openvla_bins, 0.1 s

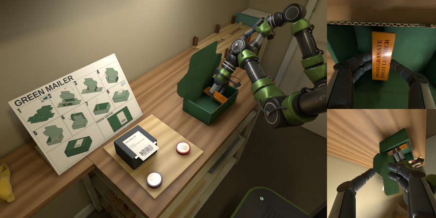R 380 -294 1044, -65 67 36, 28 65 -70, 27, tips 0 -23 145, 12 22 146, -12 21 146. L 253 -75 1062, -11 63 77, -73 48 -49, 37, tips 0 27 145, 12 -28 146, -12 -27 147. Base. Camera 720, 1 -73 -68

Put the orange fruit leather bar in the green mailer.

128 128 128 128 128 128 55 128 128 128 128 128 128 128 128 128 128 131 131 125 127 125 45 128 128 128 128 128 128 128 128 128 128 128 128
